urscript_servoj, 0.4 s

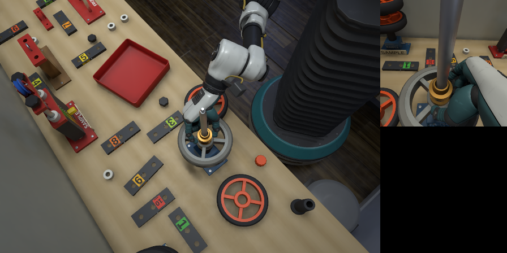R joints 9 33 104 12 -68 75, 528 -421 947, 43 29 -86, 56 -83 0, 25, tips 15 18 124, 15 74 125, 7 43 73, -10 40 66, -22 39 59. Torso joints 389. Base. Camera 748 -343 1626, -33 -17 -93, -28 96 -8
servoj([0.1532, 0.5715, 1.8120, 0.2082, -1.1883, 1.3018])
rq_move(188)
set_thumb([0.015, 0.018, 0.124])
set_index([0.015, 0.074, 0.125])
set_middle([0.007, 0.043, 0.073])
set_ring([-0.010, 0.040, 0.066])
set_little([-0.022, 0.039, 0.059])
set_torso([0.389])
set_base([0.000, 0.000, 0.0000])

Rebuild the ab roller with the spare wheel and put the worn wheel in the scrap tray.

rq_move(247)
set_thumb([0.016, 0.034, 0.121])
set_index([0.017, 0.056, 0.122])
set_middle([0.007, 0.043, 0.068])
set_ring([-0.010, 0.040, 0.061])
set_little([-0.021, 0.040, 0.055])
set_base([0.000, 0.000, -0.0001])
